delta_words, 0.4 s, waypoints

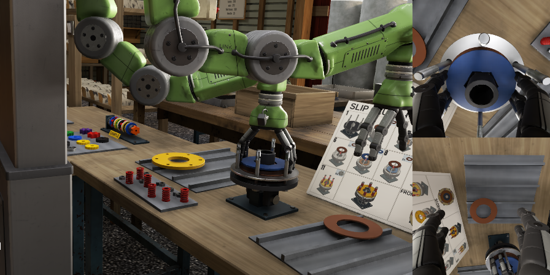R 401 216 939, 0 100 0, -85 0 -52, 126, tips 18 -74 146, 18 74 147, -18 74 147, -18 -74 146. L 170 311 1127, 1 100 -1, -93 1 37, 114, tips 19 65 148, 18 -65 148, -18 -64 148, -18 64 148. Base. Camera 1250, 1 22 98, 100 -6 0

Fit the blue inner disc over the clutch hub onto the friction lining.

R tipaway 0i500500500m500499500r500500500 L down 1 tipaway 0 open 3t500502500i500499500m500499500r500502500 B500500500
